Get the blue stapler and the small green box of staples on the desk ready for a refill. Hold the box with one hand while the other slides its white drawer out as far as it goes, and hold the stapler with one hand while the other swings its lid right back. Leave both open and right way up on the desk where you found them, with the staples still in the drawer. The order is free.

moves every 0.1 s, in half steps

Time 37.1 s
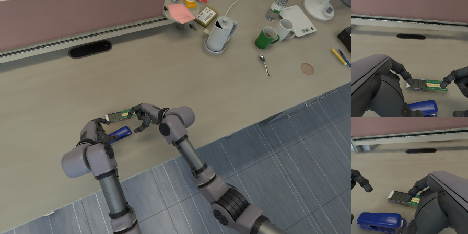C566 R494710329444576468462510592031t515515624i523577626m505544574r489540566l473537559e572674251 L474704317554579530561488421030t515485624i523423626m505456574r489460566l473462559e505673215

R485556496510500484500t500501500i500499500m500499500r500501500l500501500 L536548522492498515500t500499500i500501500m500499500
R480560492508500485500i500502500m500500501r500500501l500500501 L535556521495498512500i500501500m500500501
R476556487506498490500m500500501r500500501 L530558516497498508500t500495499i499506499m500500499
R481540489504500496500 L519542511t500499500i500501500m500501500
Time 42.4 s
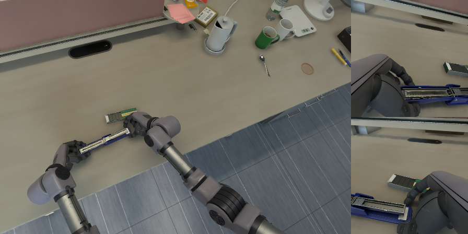C566 R489726327452584473462508592022t515521625i523570626m505545564r488543557l472540552e567669251 L448725303561571535560487421014t514474624i522434625m505456563r488457556l472461551e485672206

Rt500499500i500501500 Lt500501500
Rt500497500i500503500 Lt500503500i500497500
Rt500494500i501507500m500499503r500499503l500499502 Lt500508500i501493500m500500503r500501503l500501502
Rt500494500i501508500m500499506r500498506l500499504 Lt501509500i501489500m500500506r500501505l500501504
Rm500500506r500498507l500499504 Lt501509500i501490500m500501508r500501505l500501506
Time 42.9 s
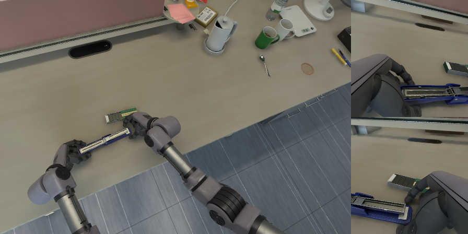C566 R489726327452584473462508592030t515516625i523577626m505544567r488542559l473539553e567669251 L448725303561571535560487421024t514481624i523427625m505456566r488458559l473462553e485672206

Rm500500506r500499505l500499505 Lm500500506r500501505l500501505
Rm500500505r500499503 Li500498500m500500505r500501505l500501504
Rr500500502l500499503 Lr500501504l500500503
Lm500500502
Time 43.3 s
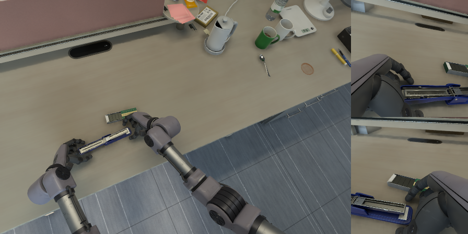C566 R489726327452584473462508592033t515514625i523579626m505544574r489540565l473538558e567669251 L448725303561571535560487421032t515486624i523421625m505457573r489460565l473463559e485672206

R500496500r500500501 L500496500
R504480503 L496480497m500500501
R509460504 L491460496
R515436508 L484436490
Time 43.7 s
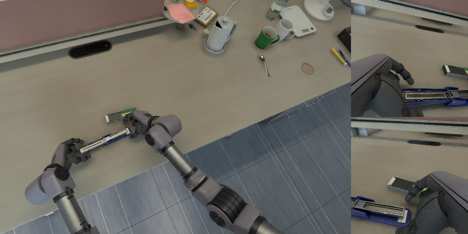C566 R490722327452584473462508592033t515514625i523579626m505544574r489540566l473538559e567670250 L447721303561571535560487421032t515486624i523421625m505457574r489460566l473462560e485673205

R523416511 L477416485
R534408510 L472408476
R541416506 L476416470
R538434501 L481434467
